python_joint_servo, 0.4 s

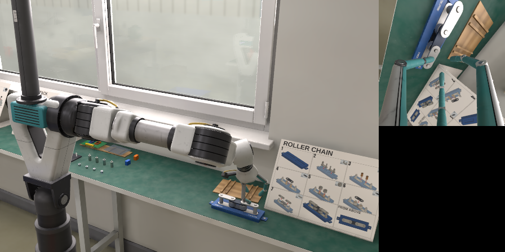R joints 71 96 -100 112 59 -35 38, 500 -586 78, 50 -4 -87, 86 -7 50, 49, tips 0 -30 200, 27 16 199, -27 16 199. Torso joints 361. Base. Camera -847 -948 893, 84 41 -35, 44 -90 1
arm.servo_j([1.242, 1.669, -1.737, 1.960, 1.033, -0.619, 0.658])
arm.gripper.move(0.049)
arm.move_thumb(0.000, -0.030, 0.200)
arm.move_index(0.027, 0.016, 0.199)
arm.move_middle(-0.027, 0.016, 0.199)
torso.move(0.361)
base.move(0.000, 0.000, 0.000)

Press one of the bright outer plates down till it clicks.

arm.servo_j([1.259, 1.695, -1.690, 1.992, 1.084, -0.678, 0.618])
arm.gripper.move(0.060)
arm.move_thumb(0.000, -0.047, 0.202)
arm.move_index(0.028, 0.015, 0.199)
